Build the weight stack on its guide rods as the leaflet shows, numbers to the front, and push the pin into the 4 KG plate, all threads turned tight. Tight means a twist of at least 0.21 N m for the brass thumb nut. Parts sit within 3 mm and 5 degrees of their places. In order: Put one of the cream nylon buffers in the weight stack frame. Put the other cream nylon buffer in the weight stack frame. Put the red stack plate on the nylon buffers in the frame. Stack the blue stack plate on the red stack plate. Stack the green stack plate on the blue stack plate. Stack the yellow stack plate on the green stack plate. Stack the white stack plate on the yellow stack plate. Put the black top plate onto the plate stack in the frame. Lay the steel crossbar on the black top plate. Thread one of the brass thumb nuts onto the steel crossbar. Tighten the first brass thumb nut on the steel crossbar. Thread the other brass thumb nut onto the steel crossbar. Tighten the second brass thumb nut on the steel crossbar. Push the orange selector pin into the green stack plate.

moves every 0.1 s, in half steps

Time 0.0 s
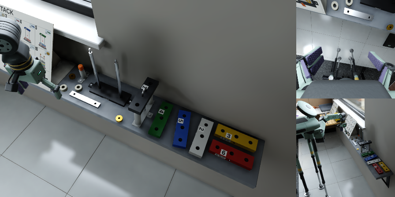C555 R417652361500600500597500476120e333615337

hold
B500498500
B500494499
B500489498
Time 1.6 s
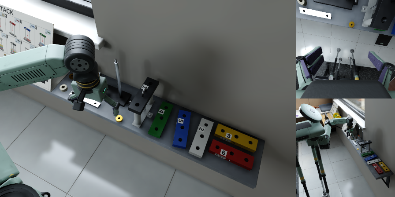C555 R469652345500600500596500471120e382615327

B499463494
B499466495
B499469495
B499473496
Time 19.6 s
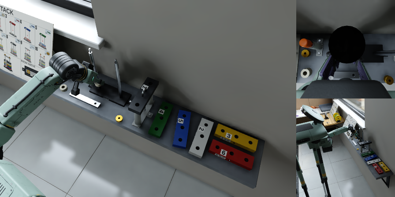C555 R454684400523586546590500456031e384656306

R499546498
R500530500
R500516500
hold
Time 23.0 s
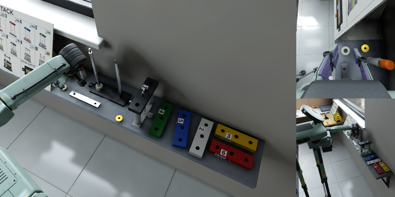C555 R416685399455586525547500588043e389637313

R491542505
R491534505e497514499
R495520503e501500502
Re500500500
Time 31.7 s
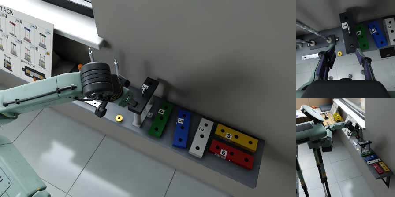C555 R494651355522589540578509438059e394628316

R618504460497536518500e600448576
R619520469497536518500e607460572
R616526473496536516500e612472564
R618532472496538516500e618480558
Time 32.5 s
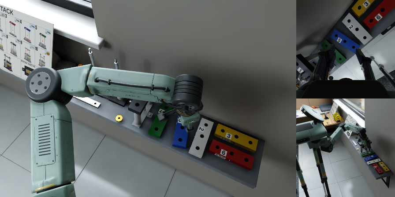C555 R543663341515596523528518406059e442617340

R614542461493550516500
R609542461493550516500
R608544459493550516500
R604544460492550514500e619526493
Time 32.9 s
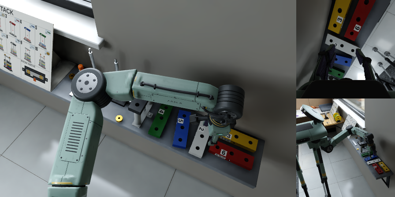C555 R566671333509599512490513401059e469621343

R598542458491550512500e614526484
R582536466493544511500e591524481
R566530470493536509500
R546522480494526506500
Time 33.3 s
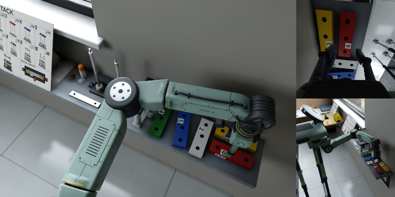C555 R582678326503600505461505408059e490626339

R528514488498516504500
R514508496500508500500
hold
hold
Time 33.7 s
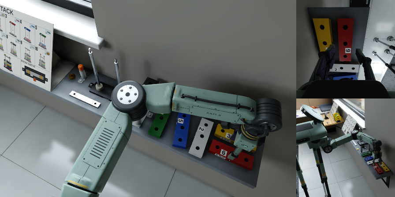C555 R585680325502600504456505410059e495628338

R498500501500500500500
hold
R500500500
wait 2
R501520502
R502540503
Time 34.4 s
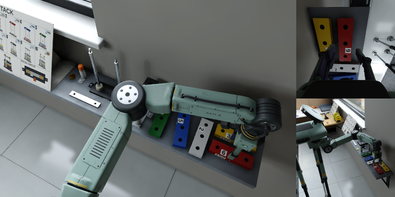C555 R585681325502600504456505410059e495629338

R503550505e502522503
R502544503e499514503
R500540500
R500536500
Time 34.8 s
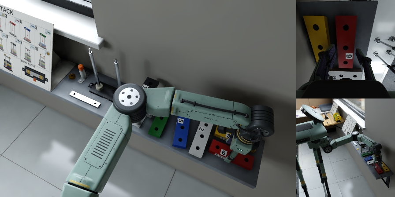C555 R585691325502600504456504410059e495633339

R500522500
hold
hold
hold
R500500500500502500480
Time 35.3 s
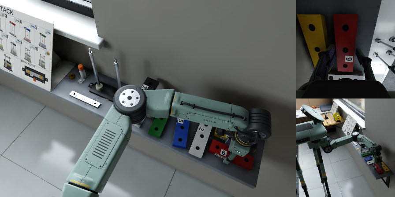C555 R585694325502600504456505410059e495635339

hold
hold
hold
R500500500
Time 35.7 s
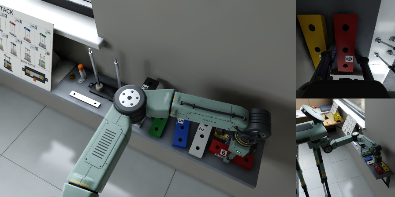C555 R585693325502600504455505411050e495635339

hold
hold
hold
R497472502
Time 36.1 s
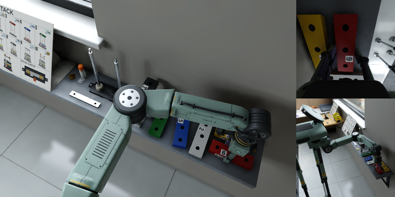C555 R585693325502600504455505411050e495635339

R488442507
R466418525e463460508
R440410540e439458515
R420412554e422460518
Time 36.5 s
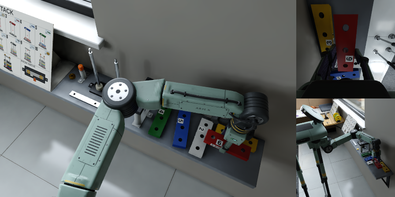C555 R577678331502600504455505411050e488629340

R413412558e416460515
R412414559e416462510
R413412558e419462504
R413412561e421466500
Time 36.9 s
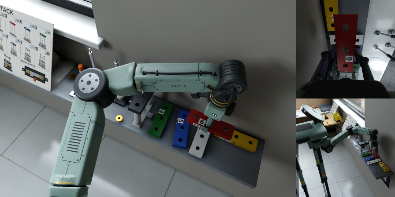C555 R558662344502600504455505411050e471621343

R411412562e425468495
R410414560e430468492
R412414559e436470489
R411414562e439470487
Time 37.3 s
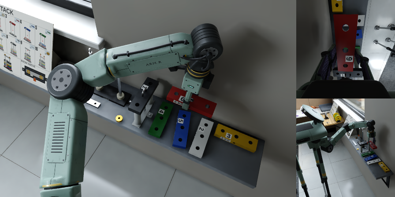C555 R540645356502600504455504411050e456615342

R410416564500498500500e444472484
R412420563e453472484
R417426560e462474483
R416442559e460482484
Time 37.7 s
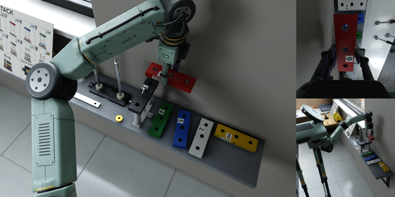C555 R522630369502600503456504410050e446610338

R411460557e455492487
R399478557e440492482
R386486558e430482472
R378494553e427490471
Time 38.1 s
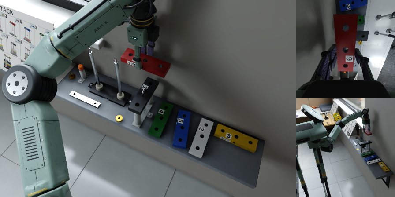C555 R500627381502600504456504411050e434608335

R377494552e435502476
R382498548e444510480
R389500544e455510482
R400500538e463508485
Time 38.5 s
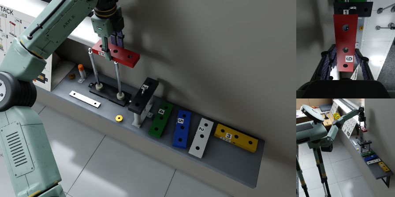C555 R475628391502600504456504410050e421609330

R422500530e473504486
R445498521
R468496512
R484494505
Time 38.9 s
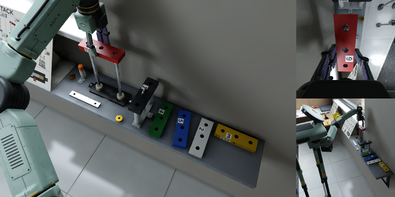C555 R465629396502600504456504410050e417611328

hold
hold
hold
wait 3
R501490497
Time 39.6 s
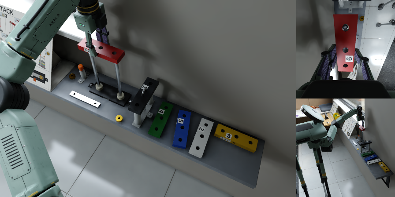C555 R464629396502600504456504410050e417611328

hold
hold
hold
R500502500499500498500
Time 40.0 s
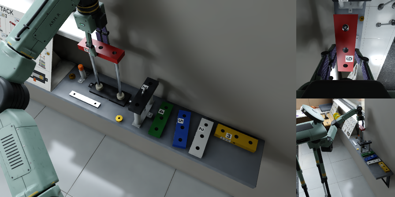C555 R465629395502600504456504410050e417610328

R500510500
R500514500e490506494
R499512498e489496490
R501512497e488496488
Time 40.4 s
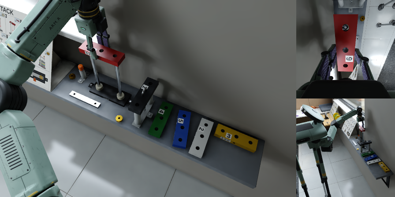C555 R465633396502600504456504410050e415611328

R501512497e492494491
R500512500e493496492
R499510498
hold
